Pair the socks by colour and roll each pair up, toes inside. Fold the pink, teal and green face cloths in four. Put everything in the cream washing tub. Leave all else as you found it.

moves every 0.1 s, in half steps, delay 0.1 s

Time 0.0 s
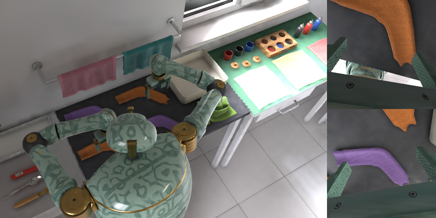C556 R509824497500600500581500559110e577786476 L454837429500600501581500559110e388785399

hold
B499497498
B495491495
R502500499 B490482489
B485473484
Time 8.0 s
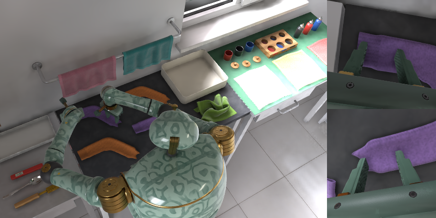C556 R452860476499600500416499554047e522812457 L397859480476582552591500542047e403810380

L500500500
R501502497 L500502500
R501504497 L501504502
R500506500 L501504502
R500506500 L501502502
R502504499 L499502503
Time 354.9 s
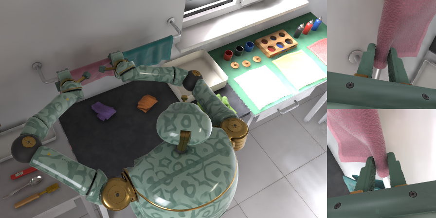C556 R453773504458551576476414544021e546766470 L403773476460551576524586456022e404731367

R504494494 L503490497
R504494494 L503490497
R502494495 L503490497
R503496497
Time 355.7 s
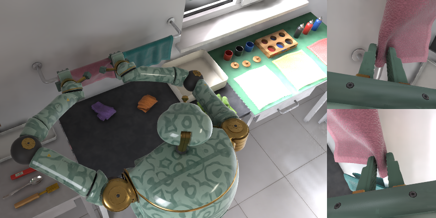C556 R454772502458550576476413544016e546765470 L404771474459550576524587456017e404730366

R499502503500500500497 L499504503500500500497
hold
R500502504500500500497 L499506503500500500497
L499506503
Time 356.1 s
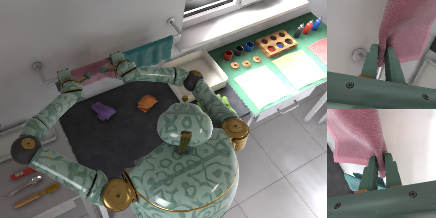C556 R454772502458550576476413544011e546765470 L404770474459550577524587456011e404730366

R498504505500502500497 L499506503500500500497
L499506503
L497508503499500498497
hold
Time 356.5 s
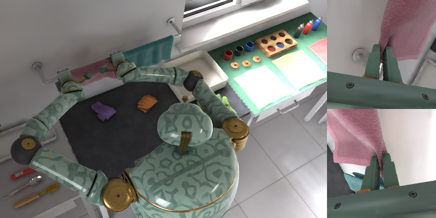C556 R454772502459550576476413544008e546765470 L404770474459549577524587457006e404730366

hold
hold
hold
L499506503498500501507
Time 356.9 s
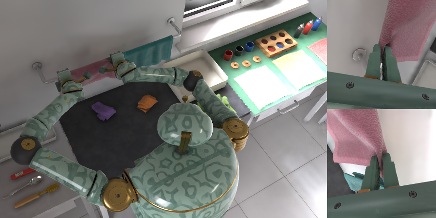C556 R454772502459550576476413544008e546765470 L404770474459549577524587457006e404730365

hold
hold
hold
hold
hold
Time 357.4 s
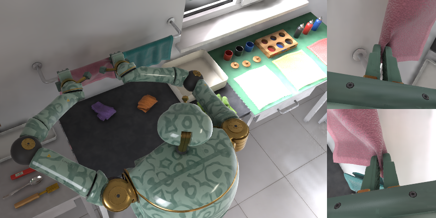C556 R454772502459550576476413544008e546765470 L404770474459549577523587457006e404730365

L499508503497500499490
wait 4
R500504504 L499506503
L498506501
R499504503 L500506500
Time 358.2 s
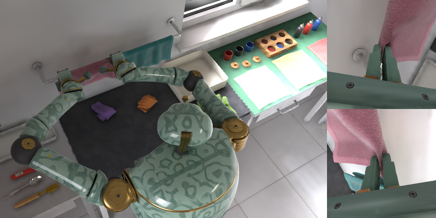C556 R454771502459550576476413544008e546765470 L404770474459549577524587457005e404730366

R501502502 L502504499
R500502500 L501504497
hold
R501500497 L502502495
R503498497 L504500494
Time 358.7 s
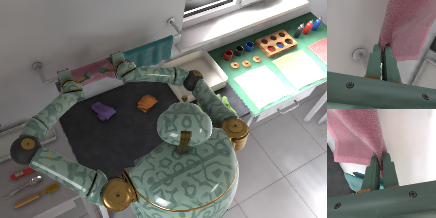C556 R454771501459550576476413544007e546765470 L404770474459550577524587456005e404730365

R503496497 L504500494
R504496494 L504498494
R505494492 L505496492
R506492489 L506494489
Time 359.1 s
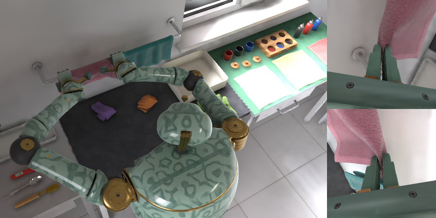C556 R455771501459550576476413544007e547765470 L405770473459550576524587456005e404730364

R506492489 L506492487
R506492489 L506492487
L503494492
hold
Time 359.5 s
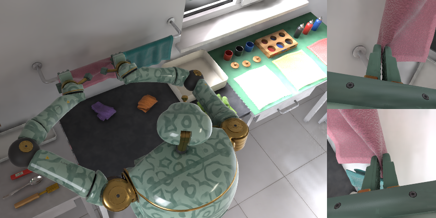C556 R456770499459550576476413544007e547765470 L406768471459550576524587456005e403729362

hold
R501498497
R501498497
hold
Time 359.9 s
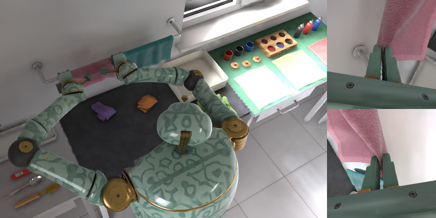C556 R456770498459550576476413544007e547765470 L406768471459550576524587456005e403729362

hold
hold
hold
hold
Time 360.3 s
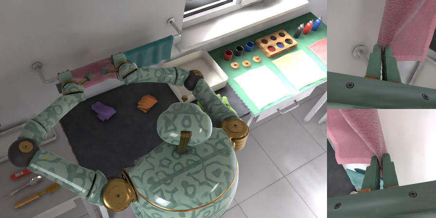C556 R456769498459550576476413544007e547765470 L406768471459550576524587456005e403729362

hold
hold
hold
hold
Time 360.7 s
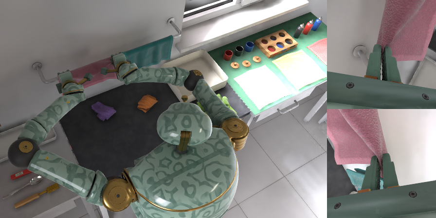C556 R456769498459550576476413544007e547765470 L406768471459550576524587456005e403729362

hold
hold
hold
hold
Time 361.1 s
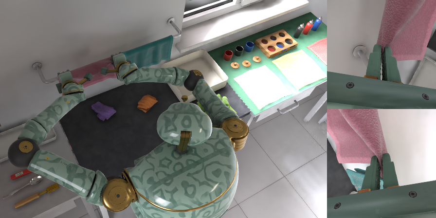C556 R456769498459550576476413544007e547765470 L406768471459550576524587456005e403729362

hold
hold
hold
hold
